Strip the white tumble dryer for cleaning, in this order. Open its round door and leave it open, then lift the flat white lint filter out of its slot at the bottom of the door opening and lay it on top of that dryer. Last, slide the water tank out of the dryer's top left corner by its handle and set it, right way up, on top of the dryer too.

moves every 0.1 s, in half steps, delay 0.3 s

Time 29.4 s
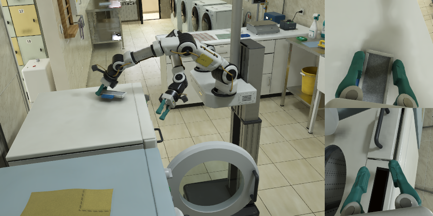C527 R492658548447547429472412462034e516604656 L415647601443579522535499594048e522591592

R541506468467520494500
R529502482477514497500
hold
hold
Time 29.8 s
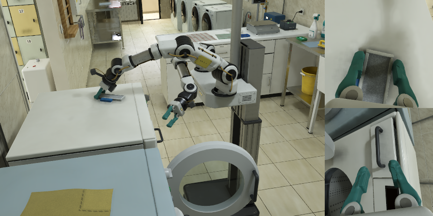C527 R499660539440534428464408486034e520613647 L414651601442579521534500594048e521592592

R502498504500500500500
hold
hold
hold
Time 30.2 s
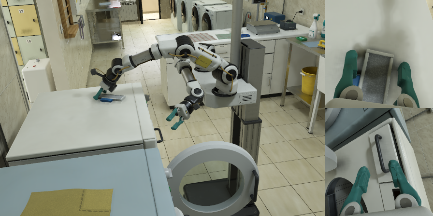C527 R501661537437529428463407495034e521615646 L414651601442579521534500594071e521592592

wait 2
L500498503
hold
R502496504
hold
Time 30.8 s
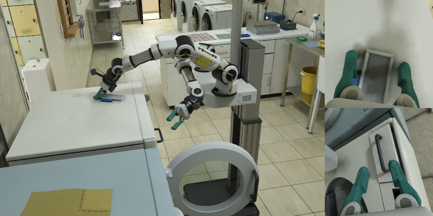C527 R501661537437530428463407494034e521615646 L414651601442579521534500594071e521592592

hold
hold
R477508474 L505474504
R456518447500502500500 L507448501
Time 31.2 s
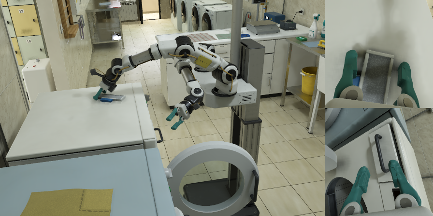C527 R501660537437530428463407494034e521615646 L414651601442579521534500594071e521592592

R444524435 L515418497
R452522444 L527410488498500499464
R464516461 L555432470489496494500
R476510476499498502466 L582464448480492487500
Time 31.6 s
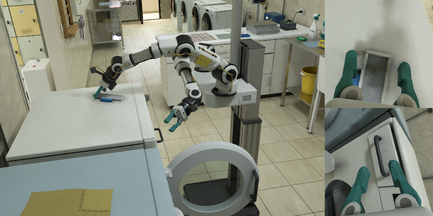C527 R496663531436530429463407494034e526623641 L415645601442579521534500594071e523589593

R487502490 L598488432477490484500
L601494422481486485500
L599496421487484487500
L601498422492484491500
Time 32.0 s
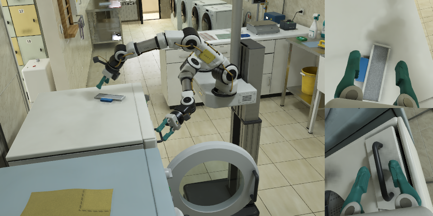C527 R489666523436530429463407494034e535635636 L425634594445583513531506595038e533579594

L601500425496484492500
L604502427499482494500
L605506430504480495500
R505498504 L606510434508480499500
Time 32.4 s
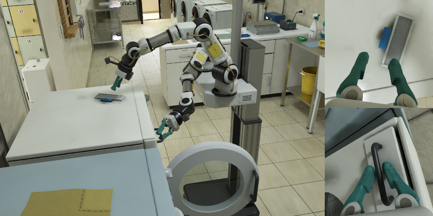C527 R489666523437529428463407494009e536636636 L443633579450586502523511597035e546571596

R519498505 L605518436510480503500
R537500509 L602524436511480509500
R563498514 L596534434512478514500
R582496516 L587540429509478520500
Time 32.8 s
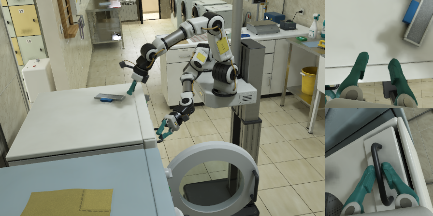C527 R489666523437529428463407494009e536635636 L463635566451587498511508599035e558566599

R600496519 L572546419506476525500
R609496518 L556546417502474527500
R609496518 L536534439501480518500
R600496516
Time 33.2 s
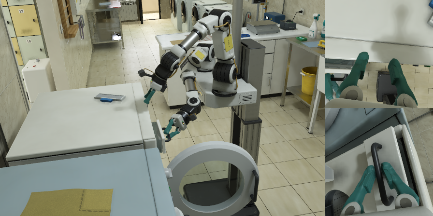C527 R501666525437529428463407495009e533627637 L480642553442581497496501600035e564565600

R580496515
R560496512 L499496504
R533496506
hold
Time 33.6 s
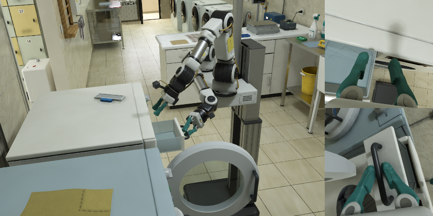C527 R520666527437529428463407495009e536623636 L485647542434575491486499599035e564566597

R503498502
hold
R502496504
R503496502498498499500 L502516504e501504483
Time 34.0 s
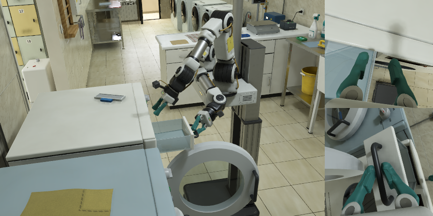C527 R526666528437529429463407495009e537623636 L485647542435575491486500599035e564566597

R503496502496494499500 L503548505
R503498502494486498500 L502570504499500502500
R502498501493482499500 L502570504
R502496501493480499500 L502556504
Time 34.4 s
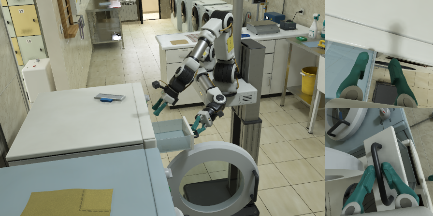C527 R526666528437529428463407495009e536622636 L485649543435575491486500599035e563566594

R503496502493482499500 L502536504
R503496502493486499500 L503518505
R503496502496492499500 L505506504
hold
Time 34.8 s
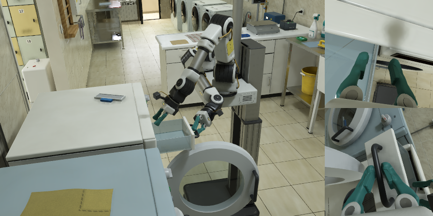C527 R526666528446527420463407494009e532620639 L485662543434575491486500599035e561569586

hold
L502498501500500500464
hold
hold
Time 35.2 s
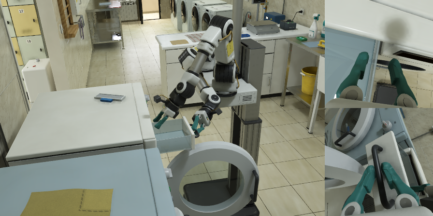C527 R526666528450525417463407495009e531620639 L485664543434575490486500599035e561570585

hold
hold
hold
hold
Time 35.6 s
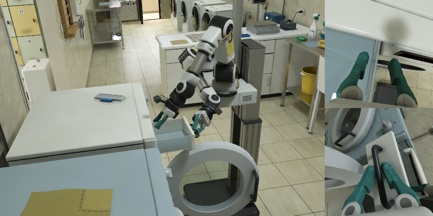C527 R526666528450525417463407495009e531620639 L485664543434575491486500599019e561570585

hold
hold
hold
hold
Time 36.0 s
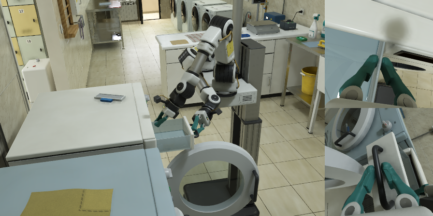C527 R526666528450525417463407495009e530620639 L485664543434575491486500599003e561570585

Le487498507
Re497508500 Le478498515
Le473498522
Le474500520
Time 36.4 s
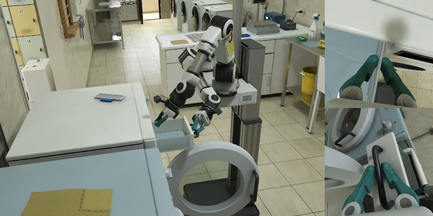C527 R526666528450525417463407495009e530620639 L485664543434575491486500599003e561570586

Le475500518
Le475500518
R508498503 L505496504e478500518
R523496506 L522496507
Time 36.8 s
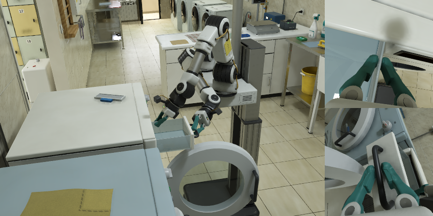C527 R526666528450525417463407495009e530621639 L485664543434575491486500599003e556569590

R545496511 L544494509
R567494512 L564494510
R574494513 L572494512
R561490510 L561492510
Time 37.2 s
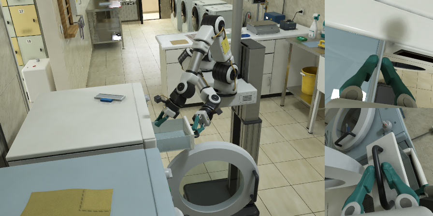C527 R528666528450525417463407495009e531620639 L487664543434575491486500599003e555568593

R542484511 L541484510
R522456515500492500500 L516456505500494500500
R508426522500486500500 L503426502500488500500
R504398527499482502500 L497400500500482500500
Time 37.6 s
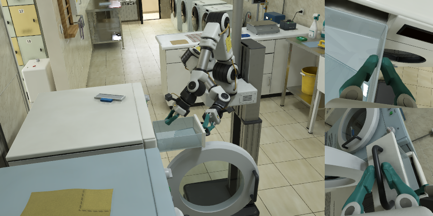C527 R540665530450525417463407494009e534619638 L499662545434575490486500599003e561566597

R504388527499482502500 L497388500499482502500
R494382521499484502500 L487384497499484502500
R472390516500488500500 L467390497499488502500
R439418513500498500500 L437418506499496502500
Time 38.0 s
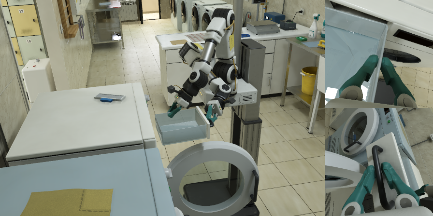C527 R542651533457525413463407491009e529606644 L500649545436575486477499597003e571563606

R410454510500506500500 L411452519499506502500
R392484511497514500500 L395482532499514502500
R389498511497516500500 L394496536499516502500
R389502514498518499500 L397502543499518502500
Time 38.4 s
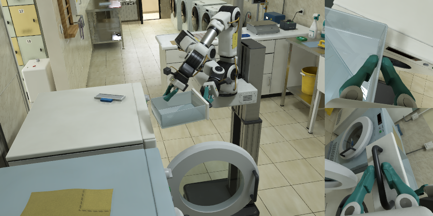C527 R535634536462526411464407489009e525597652 L493632545437575482472499596003e572563609

R392504516500520500500 L401502544499518502500
R394502518500520500500 L403500545498518503500
R394500518499520502500 L402496542498518503500
R391498518499518502500 L401496544499518502500
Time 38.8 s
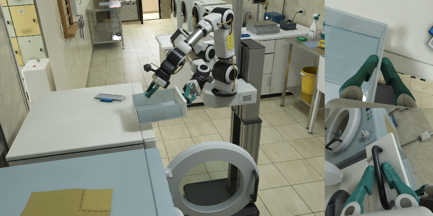C527 R514633537454525415463408493009e520598656 L472631551436576489482499598003e562565603

R391498518499518502500 L401496541499518502500
R392498516500518500500 L402496539499518502500
R395498516500516500500 L403496538499516502500
R394498515499516502500 L403496535499514502500
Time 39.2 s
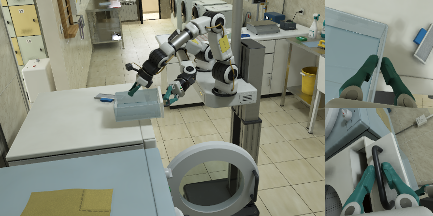C527 R493634540444525421462407497009e517600657 L454632559434575496494499600003e550568598

R394500515497514500500 L403500532498514503500
R394502510497514500500 L400502525499512504500
R398506509500510500500 L403506519499510504500
R418516504500508500500 L422514512499506504500
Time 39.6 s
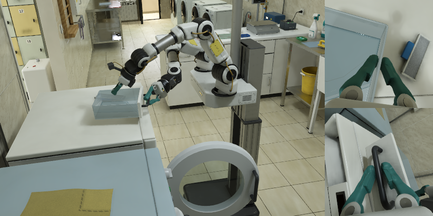C527 R472634542436525428462407501009e514605656 L435632565435576503504499600003e537576595

R445526502 L447524506
R476534501499502502500 L473532502
R496534502499500502521 L492534501499500502526
R505524504 L500524503
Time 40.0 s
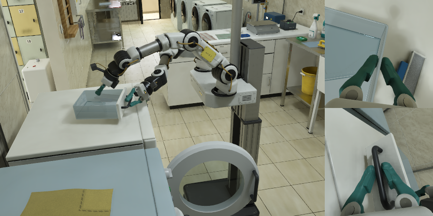C527 R453637543432526432462408503009e514613653 L418634568435576507510499599003e525587593

hold
hold
hold
hold
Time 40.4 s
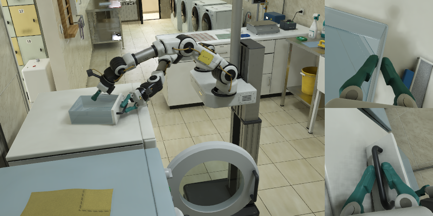C527 R451643543431525431463407504009e514617652 L415640568434575507510500599012e523590593

hold
hold
hold
hold
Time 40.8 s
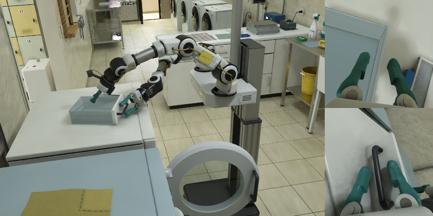C527 R451643543431525432463407504030e514617652 L415640568434575507510500599032e523590593

R503498505
hold
hold
hold
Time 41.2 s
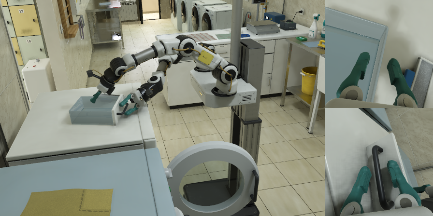C527 R451643543431525432463407504030e514617652 L415640568434575507510500599032e523590592

R529484528e482466532 L509460502501500506500
R556472552500502500522e474432558 L514424501501500508520
R576458571e477412574 L519396502501500511500
R580456569 L522396505501500511500
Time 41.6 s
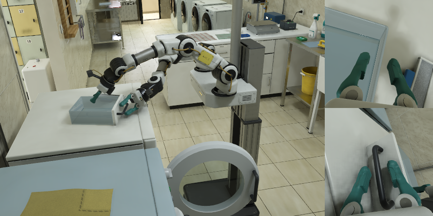C527 R452643543431525432463407504030e513615653 L415640568434575507510500599032e523589593

R577454561 L523400500500500516500
R571454552 L521408496502500517500
R548468533 L515438497
R522484517 L508472499501502506500
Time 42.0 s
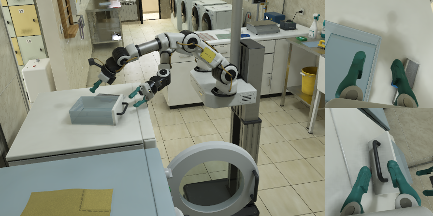C527 R465636555431524432463407504036e510599666 L418622568429570507510500599052e529583594

hold
hold
hold
hold
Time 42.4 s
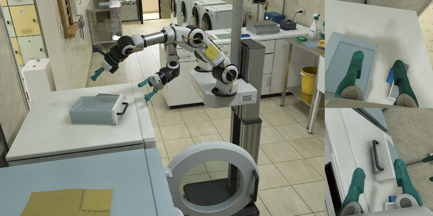C527 R473631560431525432463407504052e512593670 L421612567424565508511500599052e532580593

hold
hold
hold
hold
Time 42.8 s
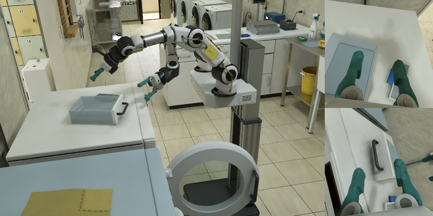C527 R472631560431525432463407504052e512593670 L420612567424565508511500599052e533580593

hold
hold
hold
hold
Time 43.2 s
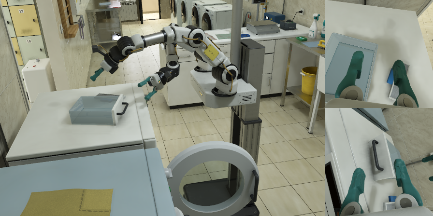C527 R472631560431525432463407504052e512593670 L420612567424565508511500599052e533580593

R503498502
hold
hold
hold
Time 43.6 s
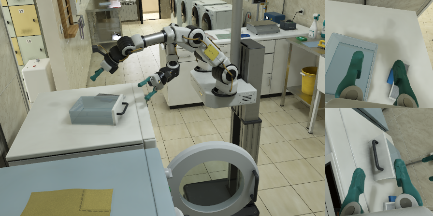C527 R472631560431525432463407504052e512593670 L420612567424565508511500599052e533580593

hold
hold
hold
hold
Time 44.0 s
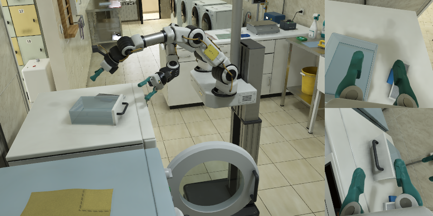C527 R472631560431525432463407504052e512593670 L420612567424565508511500599052e533580593

done
